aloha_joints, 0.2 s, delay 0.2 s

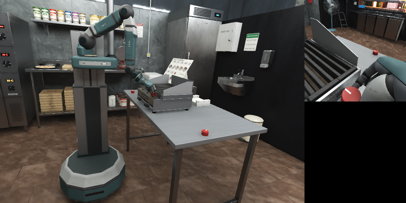R joints -60 51 130 -51 49, 271 441 924, -22 53 -82, 92 40 1, 18, tips 14 24 124, 14 69 125, 6 45 63. Torso joints 774. Base. Camera 1373 36 1205, -90 33 -29, 33 94 6
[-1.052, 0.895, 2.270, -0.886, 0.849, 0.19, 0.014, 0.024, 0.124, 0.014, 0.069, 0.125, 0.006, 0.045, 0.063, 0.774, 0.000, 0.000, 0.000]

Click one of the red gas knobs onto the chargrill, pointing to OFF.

[-1.053, 0.947, 2.241, -0.907, 0.850, 0.03, 0.016, 0.052, 0.114, 0.019, 0.042, 0.116, 0.006, 0.045, 0.063, 0.774, 0.000, 0.000, 0.000]
